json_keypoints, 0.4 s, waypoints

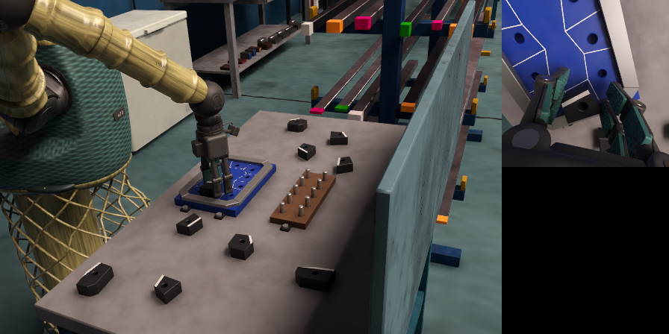R 584 -204 57, 1 0 -100, 68 -73 1, 54. Base. Camera 1035 -1237 687, -29 84 -47, 95 29 -8
{"arm": {"points": [583.3, -203.7, 176.8, 559.0, -176.9, 56.6, 609.2, -230.9, 57.0]}, "base": [0.0, 0.0, 0.000]}

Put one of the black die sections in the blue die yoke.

{"arm": {"points": [583.4, -203.7, 170.8, 562.8, -181.0, 50.6, 605.5, -227.0, 51.0]}, "base": [-0.2, 0.0, 0.001]}
